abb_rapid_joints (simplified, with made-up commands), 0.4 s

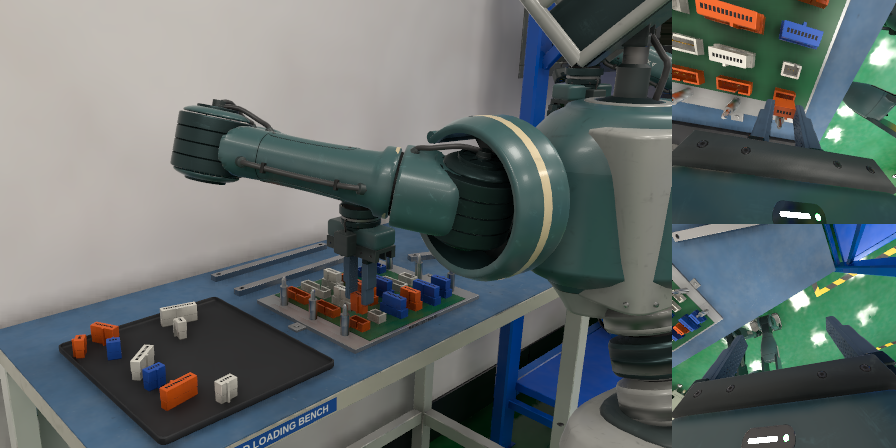R joints 120 74 -92 111 -71 112 -132, 362 -357 271, -1 0 -100, -13 -99 0, 110. L joints 103 45 -111 124 -89 75 -3, 361 158 71, 0 0 -100, -98 -18 0, 27. Torso joints 334. Base. Camera -439 720 483, 81 -52 -29, -54 -84 1
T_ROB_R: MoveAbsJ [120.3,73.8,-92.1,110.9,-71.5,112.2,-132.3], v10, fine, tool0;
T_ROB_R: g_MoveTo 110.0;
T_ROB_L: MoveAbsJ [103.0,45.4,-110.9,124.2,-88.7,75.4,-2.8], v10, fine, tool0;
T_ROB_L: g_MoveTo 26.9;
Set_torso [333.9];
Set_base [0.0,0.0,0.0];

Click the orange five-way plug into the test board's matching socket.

T_ROB_R: MoveAbsJ [120.2,73.9,-92.1,111.0,-71.5,112.2,-132.3], v10, fine, tool0;
T_ROB_L: MoveAbsJ [101.4,44.9,-112.2,124.1,-91.5,74.0,-2.3], v40, fine, tool0;
T_ROB_L: g_MoveTo 0.0;
Set_torso [334.9];
